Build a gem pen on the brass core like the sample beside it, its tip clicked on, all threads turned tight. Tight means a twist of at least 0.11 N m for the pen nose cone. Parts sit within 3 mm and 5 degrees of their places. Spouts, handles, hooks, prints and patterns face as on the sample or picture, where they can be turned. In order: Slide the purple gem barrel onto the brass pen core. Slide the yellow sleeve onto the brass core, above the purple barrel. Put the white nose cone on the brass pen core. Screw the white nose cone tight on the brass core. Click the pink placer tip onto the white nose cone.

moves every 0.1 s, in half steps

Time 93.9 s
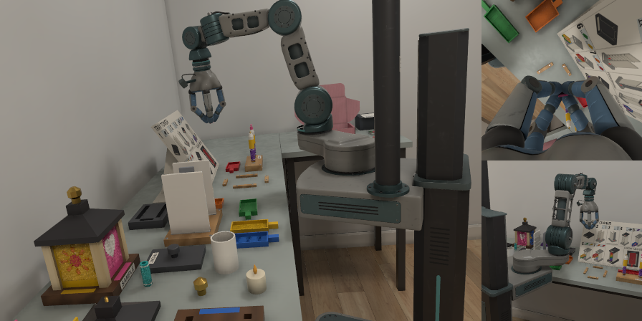C515 R472549562503600508491492599005t500488655i512500657m500512656r488500656e537479535

R554488594512556505500
R554490594510556505500
R552490597510556505500
R552490595512554505500t500521487i465499472m500466473r535499472
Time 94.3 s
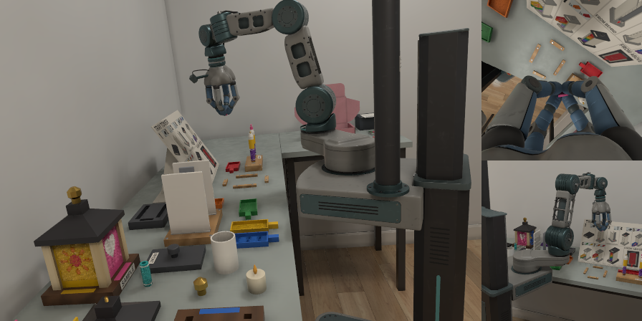C515 R484546582503599513532486594005t500488655i512500657m500512656r488500656e541479539

R553492593512554507500t500521486i464499470m500465471r536499471
R554498594511552507500t500523485i462499468m500463470r538499469
R554510594509548508500i462499468r538499469
R551526591509540508500t500521487i465499472m500466473r535499472
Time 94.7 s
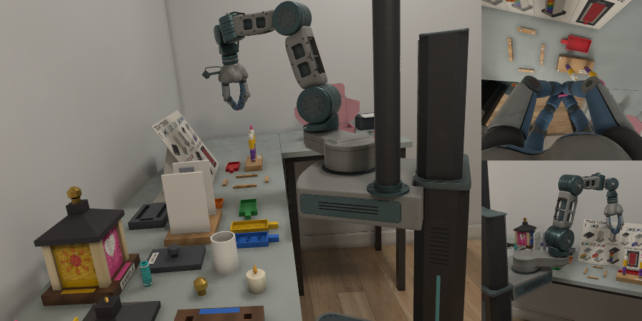C515 R495546602505598519565483574005t500488656i512500656m500512656r488500656e543480544

R544544575508530506500t500521486i464499470m500465471r536499471
R531564555506520505500t500523485i462499468m500463469r538499469
R519570534503512503500i462499468r538499469
R507558515502506501500i462499468r538499469e510508518
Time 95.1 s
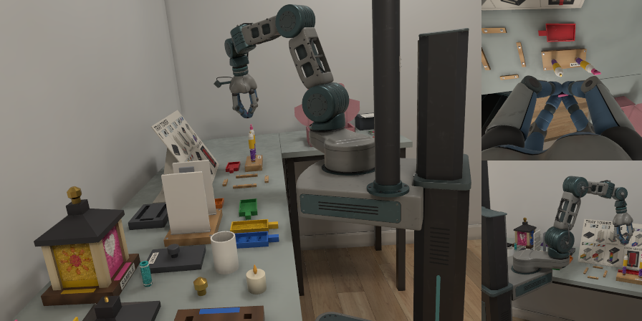C515 R503558615505598522578482560005t500488656i512500656m500512656r488500656e546481550

R501536502
hold
R499502498501500502500t500520487i465499472m499466473r535499472
Rt500515491i471499479m499473480r529499479
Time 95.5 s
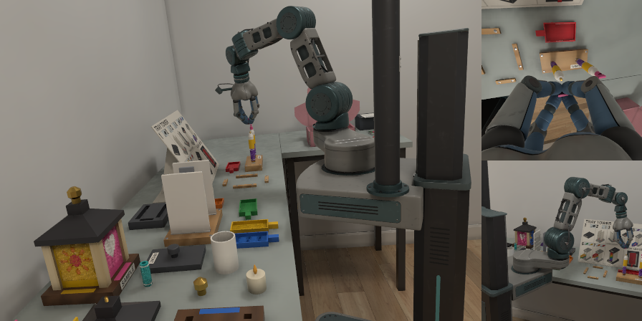C515 R503563615505597522579482559005t500488656i512500656m500512656r488500656e547482551

Rt500515492i472499480m499473481r528499480
R498502501i472499480m499473481r528499481
R500512506i472499480m499473481r528499480
R501522510500498500500i472498480m499473481r528498480
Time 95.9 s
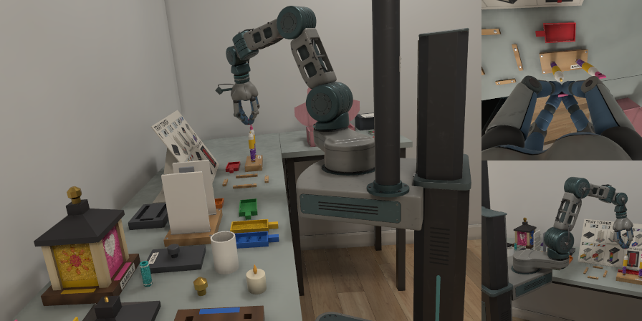C515 R503563616505597522579482559006t500488656i512500657m500513656r488500656e547482551

R503526511i471498480m499473481r528498480
R502526508500498500500i471498480m499473481r528498480
R500522506i471498480m499473481r528498480
R501518502i471498479m499473481r528498480
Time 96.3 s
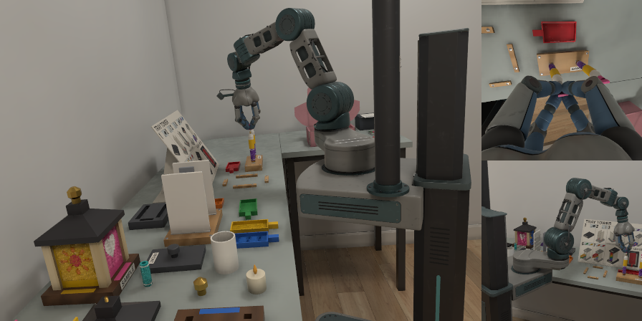C515 R503569618505597522578482560006t500488656i512500657m500513656r488500656e546483553

R500514500i471498479m499473481r528498480
R500514500i471498479m499473481r528498480
R500512500i471498480m499473481r528498480
R501512502t500517490i470498478m499471479r530498478
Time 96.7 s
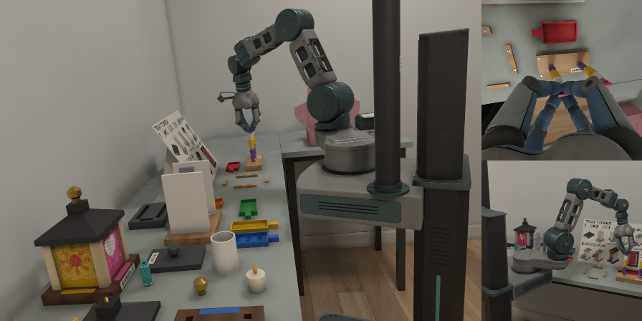C515 R503571618505597523578482560006t500488656i512500657m500513656r488500656e546484554

R500512500t500519488i466498474m499468476r533498475
Rt500522486i463498470m499465472r536498471
Rt500523485i462498468m499463470r538498469
Ri462498468m499463470r538498469
Ri462498468m499463470r538498469
R501512502i462498468m499463470r538498469
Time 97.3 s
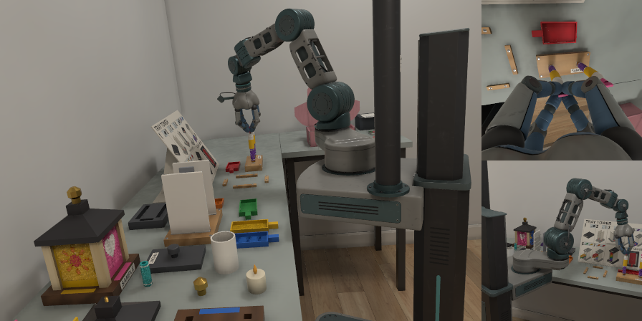C515 R503571618504597523578482560005t500488656i512500656m500512656r488500656e546484554

R501516502i462498468m499463470r538498469
R502520501i462498468m499463470r538498469
R502524499i462498469m499463470r538498469
R502524499t500524483i463500469r537500469
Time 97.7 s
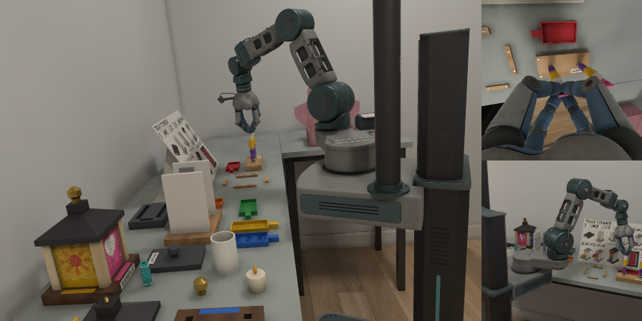C515 R503572618504597523578482560005t500488656i512500656m500512656r488500656e546484554

R501520502
hold
hold
R500510500
R502504499
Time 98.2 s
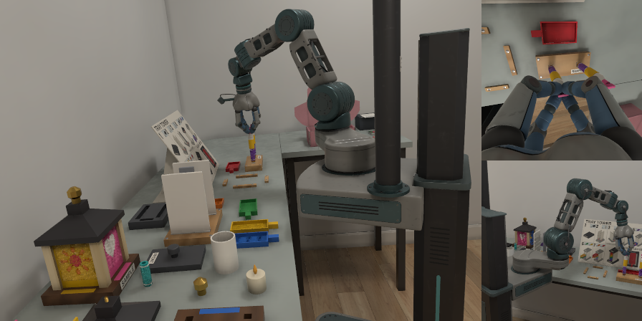C515 R503573618504597523578482560005t500488655i512500656m500512656r488500656e546484554

R500498500
R502492499
R499492498t500522485i465500473m500466473r535500473
R499494498t500517490i472500481m500473481r528500481
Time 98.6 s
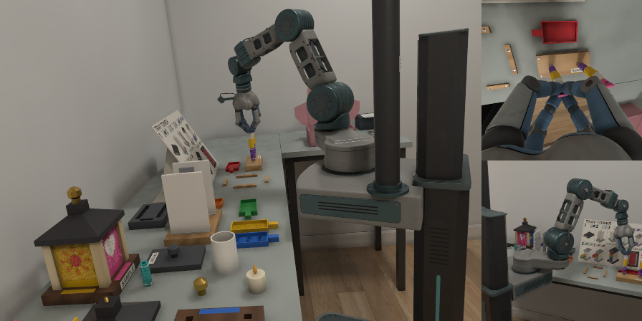C515 R503572618505597523578482560005t500488655i512500656m500512656r488500656e546484554

Rt500516490i473500481
hold
Rt500517490
R500502500
R500506500
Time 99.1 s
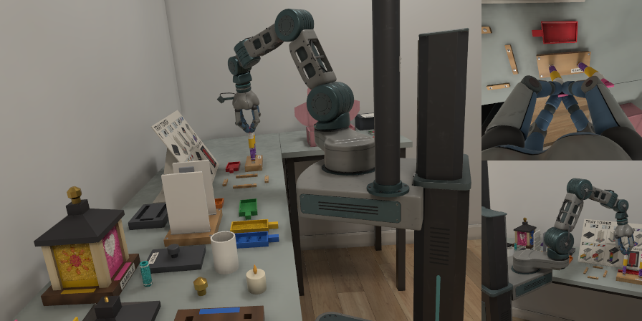C515 R503572618505597522578482560006t500488656i512500656m500513656r488500656e546484554

R500508500
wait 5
R500502500m500473482r527500481
hold
hold
Rt500509495i485500492m500486492r515500492
Rt500499500i501500500m500500499r501500500
Rt500498500i502500500m500502500r498500500
Rt500496500i504500500m500504500r496500500
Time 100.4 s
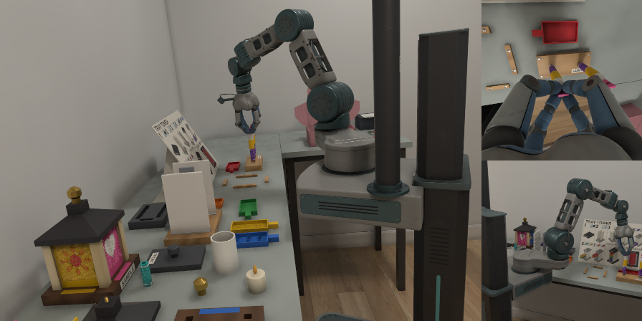C515 R503573618505597523578482560011t500486656i515500657m500515657r486500657e546484554

Rt500489500i511500500m500510500r488500500
Rt500481501i519500500m500518500r481500500
Rt500486501i516500500r485500500
Ri509500500m500509500r492500500
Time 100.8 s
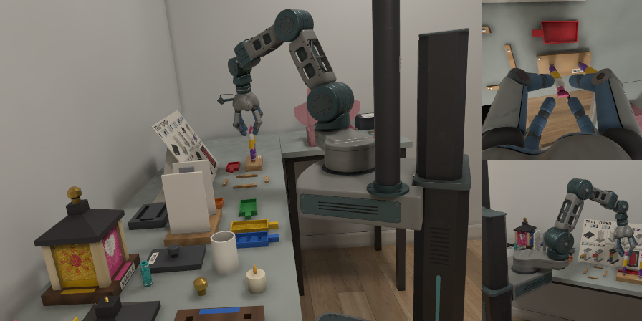C515 R503573618505597522578482560043t500469657i531500657m500531657r469500657e546484554

Ri502500500
Rm500500501
R500494500t500500501
R500482500
R500462500
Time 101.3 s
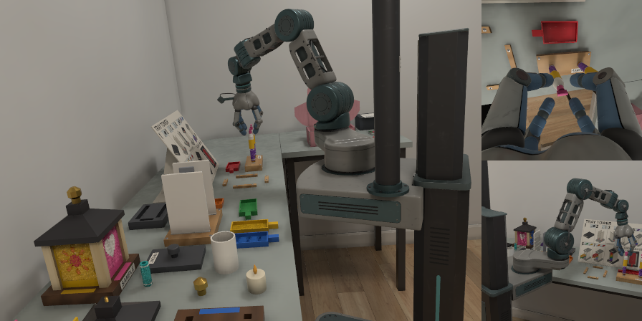C515 R503571618505597522578482560045t500468658i532500657m500532658r469500657e546483554

R501442498
R504436493499500502500
R513444488499500511500
R519456482497498518500
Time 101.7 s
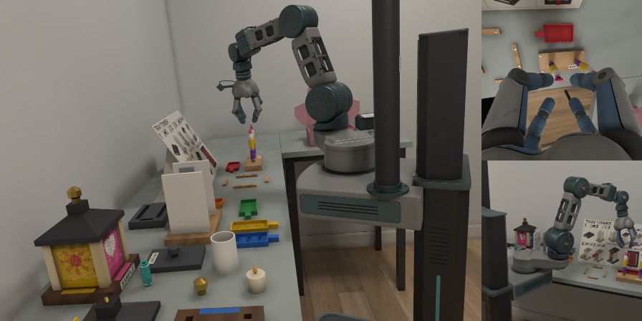C515 R504559616501597522578485561044t500469658i532500657m500532658r469500657e550481550

R525464473496498522500
R523472474496498522500
R517482480497498518500
R509490489497498509500
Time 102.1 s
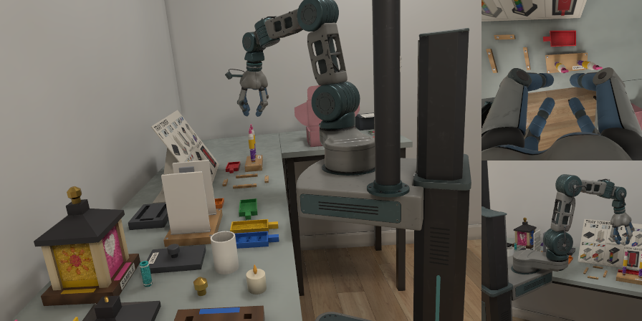C515 R509553611487597521579498562044t500469658i532500657m500532658r469500657e563478544

hold
hold
hold
R500500500
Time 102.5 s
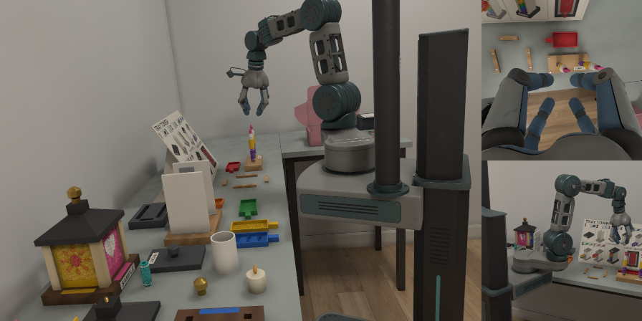C515 R509553611485597520578499562044t500469658i532500657m500532658r469500657e564478544

hold
hold
hold
hold
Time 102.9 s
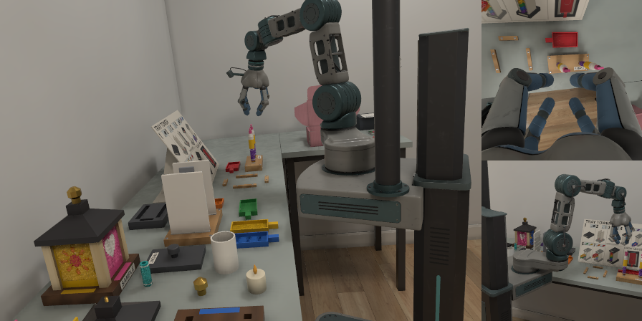C515 R509553611485597520578499562044t500469658i532500657m500532658r469500657e564478544

hold
hold
hold
hold
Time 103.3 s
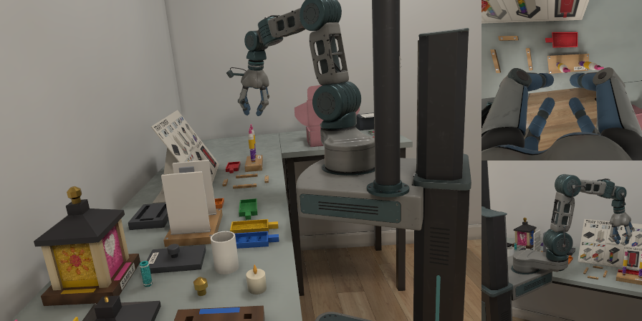C515 R509553611485597520578499562044t500469658i532500657m500532658r469500657e564478544

done
